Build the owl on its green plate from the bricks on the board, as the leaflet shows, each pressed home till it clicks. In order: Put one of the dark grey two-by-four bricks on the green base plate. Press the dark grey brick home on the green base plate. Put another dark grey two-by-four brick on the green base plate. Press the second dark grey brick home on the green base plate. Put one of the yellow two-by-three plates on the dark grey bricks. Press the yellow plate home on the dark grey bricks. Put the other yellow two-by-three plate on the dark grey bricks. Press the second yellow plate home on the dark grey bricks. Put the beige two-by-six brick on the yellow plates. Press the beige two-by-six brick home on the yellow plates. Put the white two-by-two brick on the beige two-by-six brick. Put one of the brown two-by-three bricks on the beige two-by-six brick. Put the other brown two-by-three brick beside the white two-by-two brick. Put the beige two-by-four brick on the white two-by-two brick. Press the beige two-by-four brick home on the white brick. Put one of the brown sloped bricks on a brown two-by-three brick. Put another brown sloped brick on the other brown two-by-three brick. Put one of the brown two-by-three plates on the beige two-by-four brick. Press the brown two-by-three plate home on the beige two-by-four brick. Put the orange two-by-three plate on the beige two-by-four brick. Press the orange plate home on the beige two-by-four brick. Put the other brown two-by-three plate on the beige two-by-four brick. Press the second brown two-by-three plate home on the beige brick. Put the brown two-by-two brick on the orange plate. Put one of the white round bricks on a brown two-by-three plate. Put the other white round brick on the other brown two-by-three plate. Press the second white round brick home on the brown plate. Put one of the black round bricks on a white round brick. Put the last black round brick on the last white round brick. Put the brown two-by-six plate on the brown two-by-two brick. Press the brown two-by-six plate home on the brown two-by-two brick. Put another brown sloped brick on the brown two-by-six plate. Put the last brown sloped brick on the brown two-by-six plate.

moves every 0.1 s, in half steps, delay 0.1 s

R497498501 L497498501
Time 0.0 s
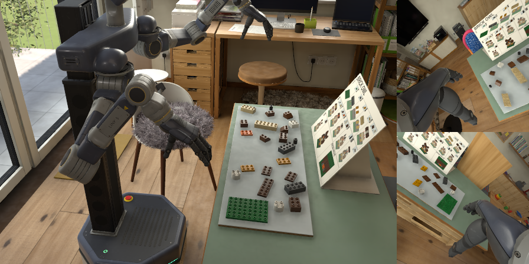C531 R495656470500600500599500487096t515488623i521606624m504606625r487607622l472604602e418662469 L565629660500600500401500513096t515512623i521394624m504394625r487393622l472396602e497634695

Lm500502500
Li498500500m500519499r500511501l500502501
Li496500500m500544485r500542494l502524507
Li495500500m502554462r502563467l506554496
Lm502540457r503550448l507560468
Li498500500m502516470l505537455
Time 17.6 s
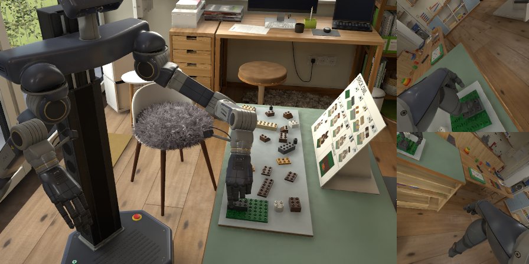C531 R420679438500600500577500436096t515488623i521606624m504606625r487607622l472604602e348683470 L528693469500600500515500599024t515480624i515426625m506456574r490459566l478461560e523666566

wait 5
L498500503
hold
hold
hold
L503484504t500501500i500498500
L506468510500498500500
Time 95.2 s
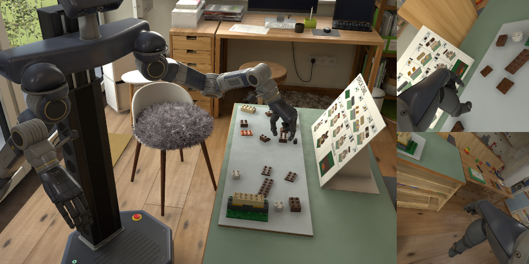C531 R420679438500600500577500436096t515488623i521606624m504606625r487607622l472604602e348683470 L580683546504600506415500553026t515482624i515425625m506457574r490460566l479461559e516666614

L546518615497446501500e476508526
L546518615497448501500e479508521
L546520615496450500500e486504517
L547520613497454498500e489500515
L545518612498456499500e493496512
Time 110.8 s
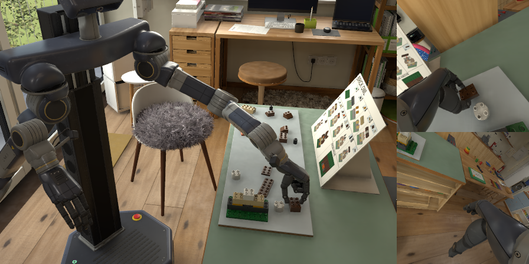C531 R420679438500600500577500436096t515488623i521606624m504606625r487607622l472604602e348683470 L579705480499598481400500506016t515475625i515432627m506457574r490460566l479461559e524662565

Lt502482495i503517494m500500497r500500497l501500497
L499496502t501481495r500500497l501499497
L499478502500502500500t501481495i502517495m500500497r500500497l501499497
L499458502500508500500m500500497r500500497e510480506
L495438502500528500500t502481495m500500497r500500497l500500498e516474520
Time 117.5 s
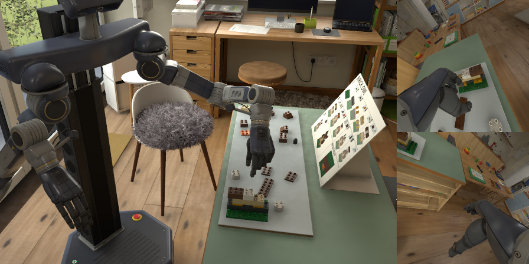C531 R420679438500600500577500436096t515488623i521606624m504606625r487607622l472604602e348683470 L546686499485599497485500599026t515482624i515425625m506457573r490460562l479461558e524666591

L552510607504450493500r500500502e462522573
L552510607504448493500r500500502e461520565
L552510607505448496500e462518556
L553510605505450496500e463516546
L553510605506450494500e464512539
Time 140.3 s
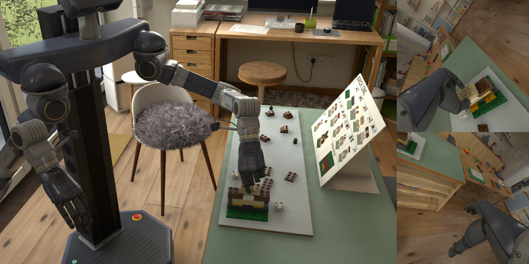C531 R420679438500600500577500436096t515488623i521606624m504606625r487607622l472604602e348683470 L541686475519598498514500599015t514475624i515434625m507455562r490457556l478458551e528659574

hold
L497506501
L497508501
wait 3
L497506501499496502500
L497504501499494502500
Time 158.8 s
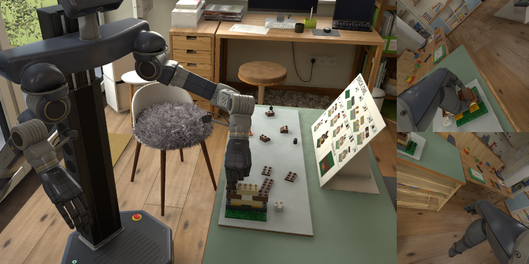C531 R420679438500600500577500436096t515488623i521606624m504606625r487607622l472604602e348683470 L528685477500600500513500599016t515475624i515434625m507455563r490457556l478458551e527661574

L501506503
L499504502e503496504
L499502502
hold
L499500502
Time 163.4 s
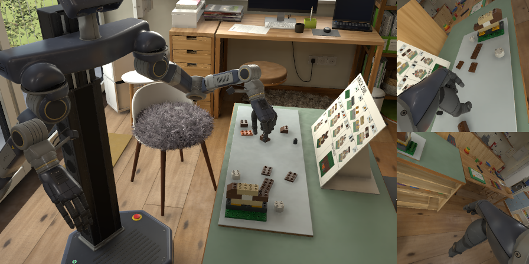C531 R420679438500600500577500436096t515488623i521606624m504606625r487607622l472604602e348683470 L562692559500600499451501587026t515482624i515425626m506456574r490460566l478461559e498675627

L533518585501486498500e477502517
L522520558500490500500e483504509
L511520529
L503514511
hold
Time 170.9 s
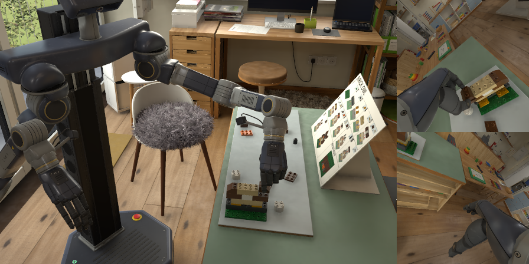C531 R420679438500600500577500436096t515488623i521606624m504606625r487607622l472604602e348683470 L553685473500600501515499599016t515476624i516435625m507455563r490457556l478458551e528653566

L496506503
L499506502
L499504502
L499502502
hold
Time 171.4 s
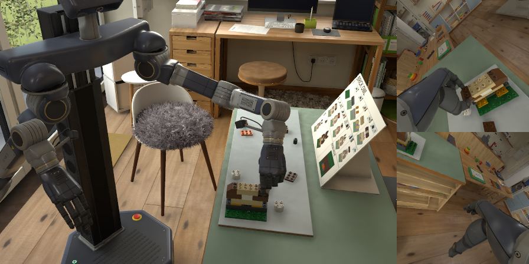C531 R420679438500600500577500436096t515488623i521606624m504606625r487607622l472604602e348683470 L552687473500600500515500599016t515476624i516435625m507455563r490457556l478458551e528654566

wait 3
L499504502t502478494i503520494
L499510502t502477493i503521493
L499514502
L499518502
L499520502
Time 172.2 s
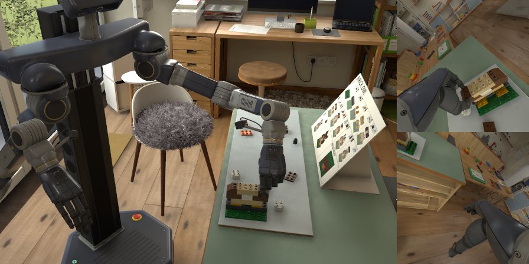C531 R420679438500600500577500436096t515488623i521606624m504606625r487607622l472604602e348683470 L552688473500600500515500599015t516475624i516435625m507455563r490457556l478458551e528654566

L499518502
hold
hold
L499512502e501498503
L499506502
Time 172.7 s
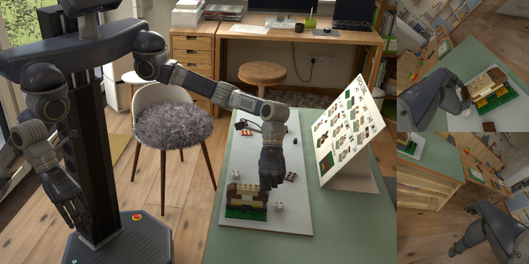C531 R420679438500600500577500436096t515488623i521606624m504606625r487607622l472604602e348683470 L552689473501600500515500599015t516475624i516435625m507455563r490457556l478458551e528655566

L499504502
L499502502
hold
L499502502
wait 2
Lt502479494i502517494
Lt501490499i500504500m500500501
Lt500511503i499484503m500501505r500501502l500501501
L499502502t500529501i499467500m500501509r500501504l501502503
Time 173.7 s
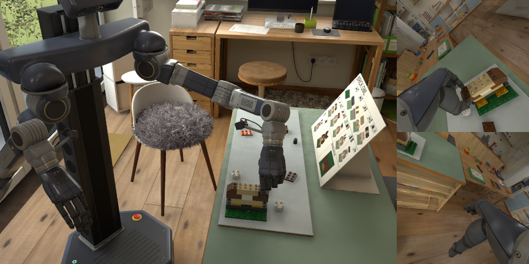C531 R420679438500600500577500436096t515488623i521606624m504606625r487607622l472604602e348683470 L552689473500600500515499599016t515476624i515434625m507455563r490457556l478458551e528654566

Lt499534498i499469498m500501505r500503507l501503505
Lt500525497i501478497m499500506r500501507l500500505
Li501489497l500500505
Lt500504499r500500502
Lm500500501r500500502l501501503
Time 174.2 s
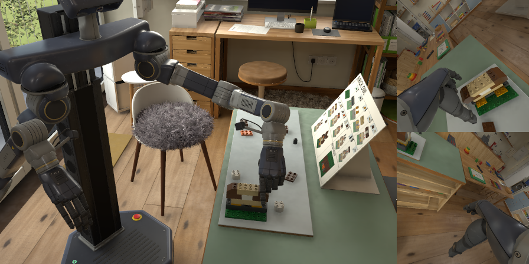C531 R420679438500600500577500436096t515488623i521606624m504606625r487607622l472604602e348683470 L552689473500600501515499599069t515511623i515397624m506457573r490460564l478460557e528654566

Li500499500
hold
hold
hold
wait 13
L498480503t500492501i500510502
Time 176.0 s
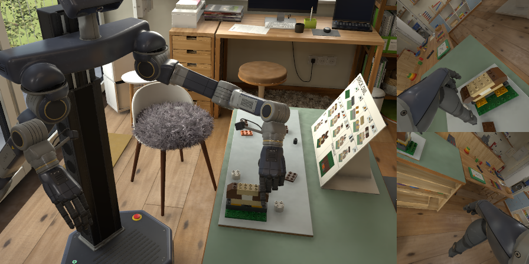C531 R420679438500600500577500436096t515488623i521606624m504606625r487607622l472604602e348683470 L552689473500600501515499599071t515512623i515395624m506457574r490460566l479461560e528654567

L500462509500494500500t500485501i500517499
L506460531500480500500t500486499i500515497
L512468560500466500500t500489494i500512488
L516482578498452499500t501489487i501512484e504514583
L518496586500442500500t501489485i501511488e497518588
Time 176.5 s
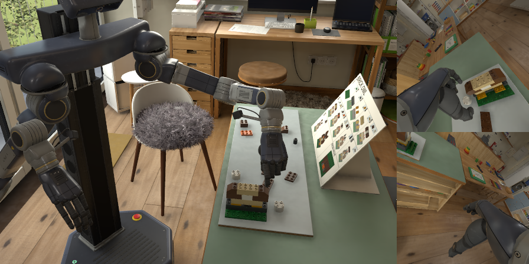C531 R420679437500600500577500436096t515488623i521606624m504606625r487607622l472604602e348683470 L554681482500600500496500600041t515493621i515417617m506457574r490460566l479461560e529653574

L517508585500440500500t501490488i501503494e490522579
L515516580500440500500t500495494i500502499e484524569
L515524575499438502500t500497498
L516530573502438501500t500497499i500502499r500500499
L514536572502440501500t500495499i501504499m500500498r500500498l500499498
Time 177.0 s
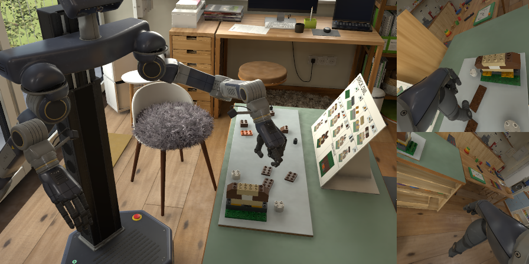C531 R420679438500600500577500436096t515488623i521606624m504606625r487607622l472604602e348683470 L559685504500600500441500581026t516481607i516425608m506457574r490460566l479461560e526660595

L514542572500440500500t500499500i500501500m500500501r500500499l500499500
L514552572500442500500t500501500m500500501r500500501l500500501e469534531
L513554567500448500500r500500501l500501501e469532526
L509550546502464501500i500499500
L503540523502480501500t500501500
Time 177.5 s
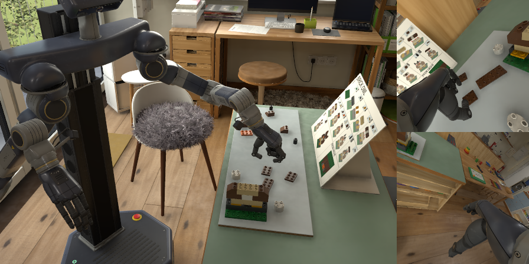C531 R420679438500600500577500436096t515488623i521606624m504606625r487607622l472604602e348683470 L563698523500600499408500539024t516480606i516426607m506457575r490460566l479461560e517670605

L501522510
L501506503501498498500
hold
hold
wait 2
L499518502
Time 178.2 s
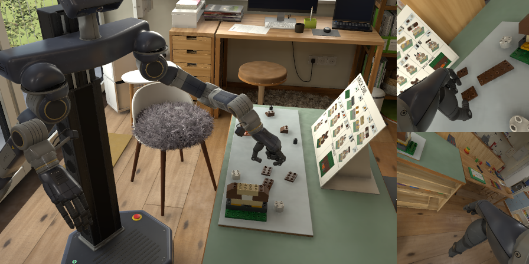C531 R420679438500600500577500436096t515488623i521606624m504606625r487607622l472604602e348683470 L564703525500600500406500534025t516481606i516426607m506457575r490460566l478461560e515673606

L500536500
L498536499
L498526499
L499514502
hold
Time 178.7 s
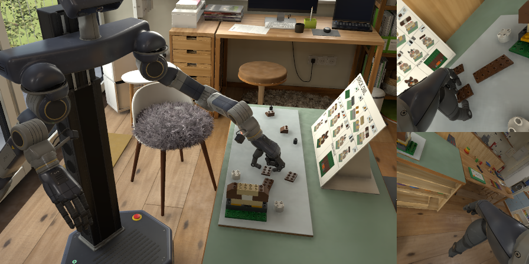C531 R420679438500600500577500436096t515488623i521606624m504606625r487607622l472604602e348683470 L564710524500600500406500534025t516481606i516426607m506457575r490460566l478461560e512677606

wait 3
L498498499
hold
L500498500
hold
hold
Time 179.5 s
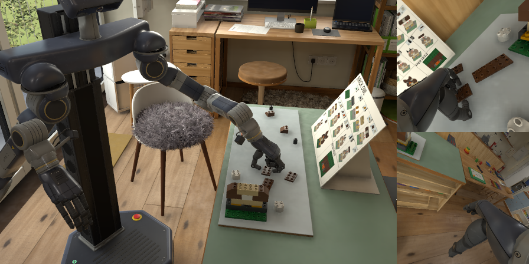C531 R420679438500600500577500436096t515488623i521606624m504606625r487607622l472604602e348683470 L564710524500600500406500534025t516481606i516426607m506457575r490460566l478461560e512677606

hold
Lt500496500i500505500
hold
Li501505500
Li501505500
Lt501497500i501505500
Lt501497500i500505500
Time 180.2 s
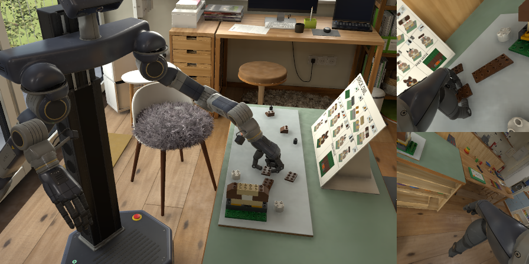C531 R420679438500600500577500436096t515488623i521606624m504606625r487607622l472604602e348683470 L564710524500600500406500534017t516477606i517432607m506457575r490460566l478461560e512677606

Lt500499500i499500500
Lt500499499i500502499m500500499r500500499l501500499
Lt500496499i501505498m500500497r500500497l501500497
hold
Lt500495499i501506498m500500497r500500497l501500497
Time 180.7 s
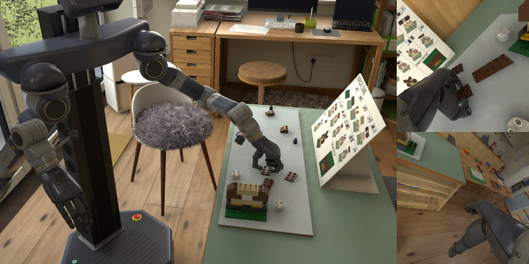C531 R420679438500600500577500436096t515488623i521606624m504606625r487607622l472604602e348683470 L564710524500600500406500534016t517476607i517433608m506456573r490460565l479461559e512677606

Lt500496498m500500497r500500497l501499497
Lm500500497
Lm500500497r500500497l500500498
Lm500500497l500500498
L499498502m500500497r500499497l500500498
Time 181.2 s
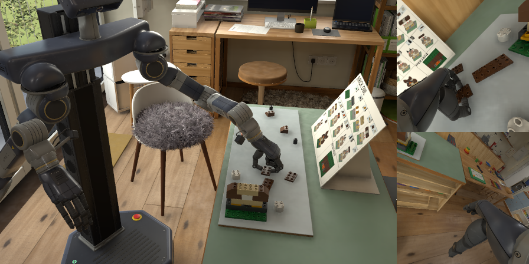C531 R420679438500600500577500436096t515488623i521606624m504606625r487607622l472604602e348683470 L564710524500600500406500534015t517475607i517433608m506456568r490460560l479460554e512677606

L499494502
L500488500m500500497l500499499e508490502
L498484499r499499498l500499499
L497476498
L495462493m500499499r500499499l500499499
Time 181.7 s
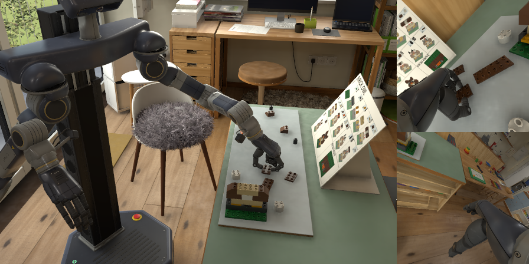C531 R420679438500600500577500436096t515488623i521606624m504606625r487607622l472604602e348683470 L564708524500600500406500534015t517475607i517433608m506456564r490459557l479460552e513675606

L490448474500496500500
L481438444500492500500
L473432421500490500500r500499499l500499500e550456418
L469436407500488500500e548448403
L469444400500486500500e535452389
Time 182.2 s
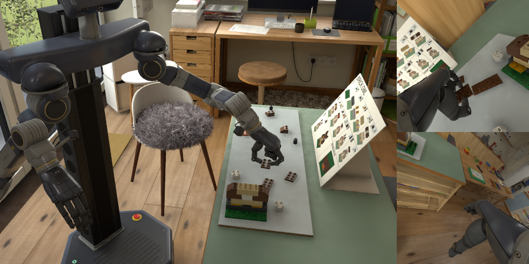C531 R420679438500600500577500436096t515488623i521606624m504606625r487607622l472604602e348683470 L560694512500600500404500529016t517475607i517433608m506455563r490458556l478458551e522668594

L465454395500486500500e520456383
L465466395500486500500e505460384
L467480399500488500500e493466390
L473494418498492499500e486476414
L481506448
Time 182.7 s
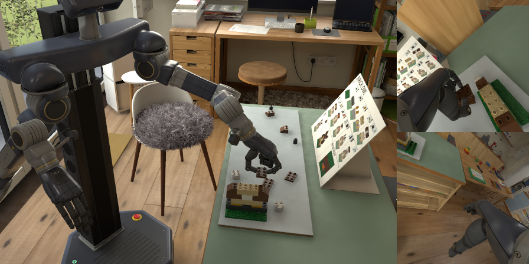C531 R420679437500600500577500436096t515488623i521606624m504606625r487607622l472604602e348683470 L551683483500600501401499517016t517475607i517433608m506455563r490457556l478458551e526656563

L490510476
L497506494500500500500
hold
hold
hold
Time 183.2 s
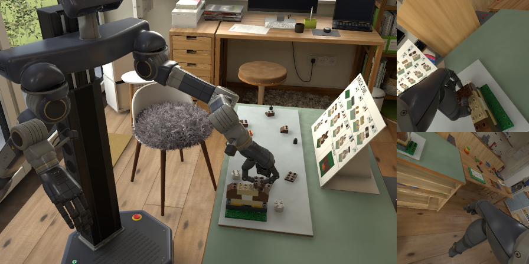C531 R420679438500600500577500436096t515488623i521606624m504606625r487607622l472604602e348683470 L549685476500600501401500515016t517475607i517433608m506455563r490457556l478458551e524655555

hold
hold
hold
L500500504t498497498i501507497
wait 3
L499502502
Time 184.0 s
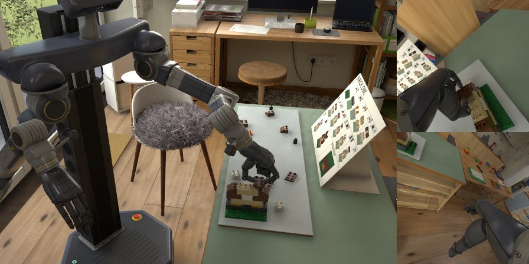C531 R420679438500600500577500436096t515488623i521606624m504606625r487607622l472604602e348683470 L549685476500600500401500515016t516475607i517433608m506455563r490457556l478458551e524655556

L499506502500502500500
hold
L499500502
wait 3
L499500502
L499502502498496499500
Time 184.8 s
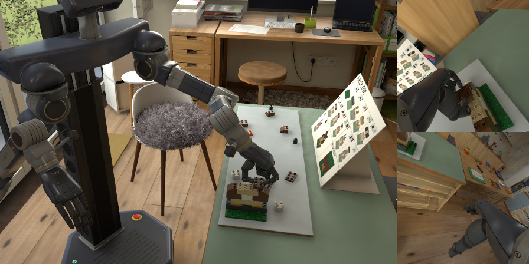C531 R420679437500600500577500436096t515488623i521606624m504606625r487607622l472604602e348683470 L549686476500600501401500516016t516475607i517433608m506455563r490457556l478458551e524656556

hold
L499502502
hold
L499504502
L499506502
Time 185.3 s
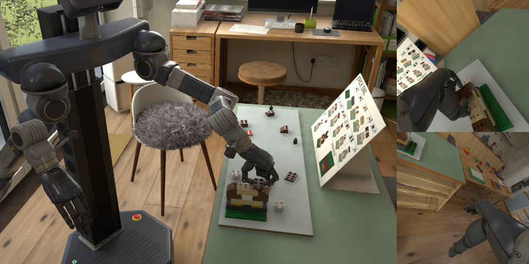C531 R420679438500600500577500436096t515488623i521606624m504606625r487607622l472604602e348683470 L549686476500600500401500514016t516475607i517433608m506455563r490457556l478458551e524656556

L499508502
L499512502
L499514502502500501500
hold
L499504502
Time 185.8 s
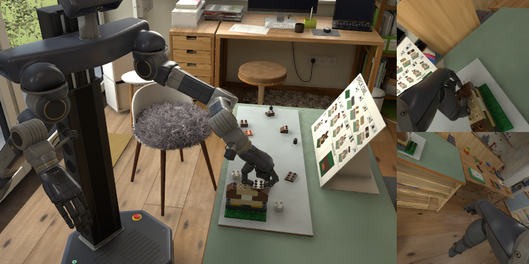C531 R420679438500600500577500436096t515488623i521606624m504606625r487607622l472604602e348683470 L549688476501600500401501514016t516475606i517433608m506455563r490457556l478458551e524657556

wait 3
Lt500498500i501504499
L499502502t500500499i500501500
L499500502t500502500i500498500
L499496502t500503500i500497500
L499486502t499504500i499495500
L499476502t500502500i499496500m500501503r500501502l500501502
L502476501m500501507r500501503l500501503
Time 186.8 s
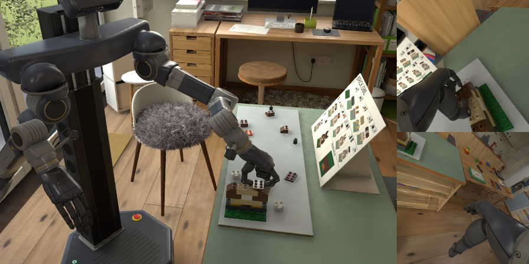C531 R420679437500600500577500436096t515488623i521606624m504606625r487607622l472604602e348683470 L549687475500600501401500514020t515478607i517430608m506455563r490457556l478458551e524656555

L508482498t501500500m500502507r500502507l501502505
L523492492t501500500m500500506l500501503
L530502487m500500505l501502503
L519508490m500499503r500500503l501501503
L505512498l501501503
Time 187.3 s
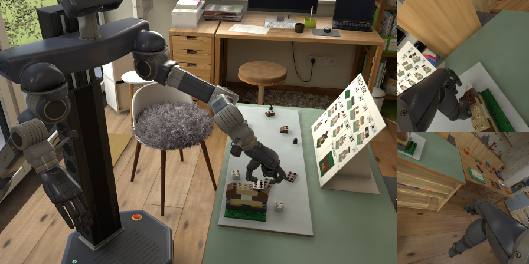C531 R420679437500600500577500436096t515488623i521606624m504606625r487607622l472604602e348683470 L553684473500600501401500514022t516479607i516427608m506457572r490460563l478460556e524654553

L500514504m500500501r500500502e502502505
L500516504l500500501
L499516502r500500501
L499520502
L501524503
